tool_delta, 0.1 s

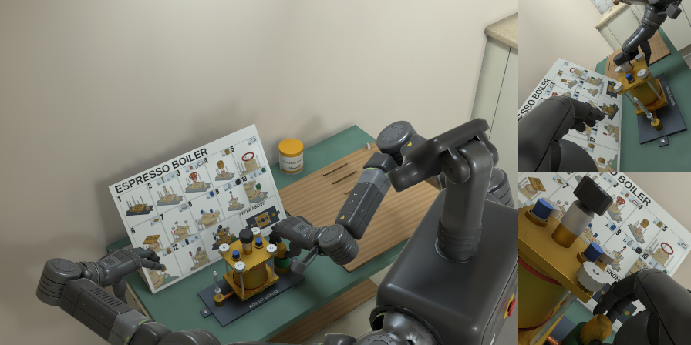R -10 1193 1058, -27 92 30, -62 -40 68, 22, tips 13 28 124, 24 65 126, 6 65 125, -10 42 56, -22 42 51. L -318 1073 857, 19 96 21, -61 28 -74, 96, tips 15 12 123, 21 -106 124, 4 -106 125, -13 -107 122, -28 -104 102. Base. Camera 1281, -4 66 75, 100 6 0

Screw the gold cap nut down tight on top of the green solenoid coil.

R502501499499501497487i500500500m500500500r500499501l500500501 L500500500 B500500500
